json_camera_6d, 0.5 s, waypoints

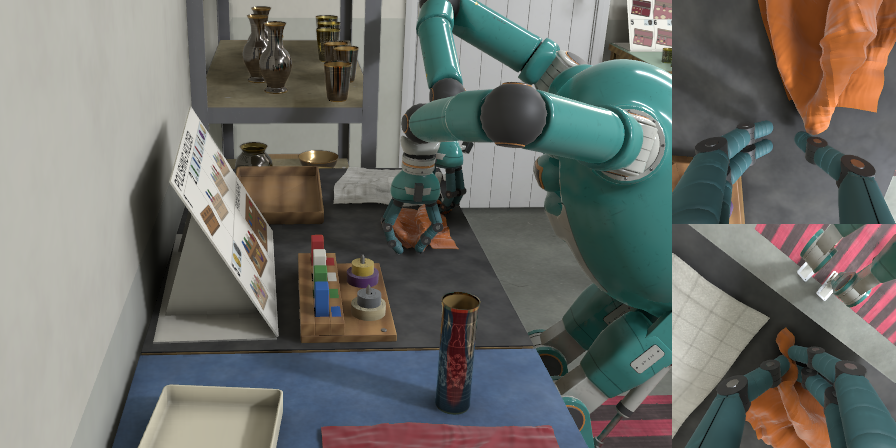R 221 -42 1769, -2 92 38, 67 29 -68, 0, tips 0 0 144, 12 12 144, -12 9 147. L 138 38 1564, -7 93 37, 100 5 7, 23, tips 0 20 145, 12 -20 147, -12 -20 147. Base. Camera 661, 1 -92 -38
{"right": {"position": [0.221, -0.042, 1.769], "rotation": [0.739, -0.241, 0.629, 0.673, 0.294, -0.679], "gripper": 0.000, "thumb": [0.000, 0.000, 0.144], "index": [0.012, 0.012, 0.144], "middle": [-0.012, 0.009, 0.147]}, "left": {"position": [0.138, 0.038, 1.564], "rotation": [-0.050, -0.377, 0.925, 0.996, 0.045, 0.072], "gripper": 0.023, "thumb": [0.000, 0.020, 0.145], "index": [0.012, -0.020, 0.147], "middle": [-0.012, -0.020, 0.147]}, "base": [0.000, 0.000, 0.000]}

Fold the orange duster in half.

{"right": {"position": [0.221, -0.041, 1.769], "rotation": [0.739, -0.241, 0.629, 0.673, 0.293, -0.679], "gripper": 0.000, "thumb": [0.000, 0.023, 0.129], "index": [0.012, 0.000, 0.139], "middle": [-0.012, -0.015, 0.136]}, "left": {"position": [0.137, 0.038, 1.565], "rotation": [-0.049, -0.377, 0.925, 0.996, 0.046, 0.072], "gripper": 0.036, "thumb": [0.000, 0.027, 0.145], "index": [0.012, -0.026, 0.147], "middle": [-0.012, -0.026, 0.147]}, "base": [0.000, 0.000, 0.000]}
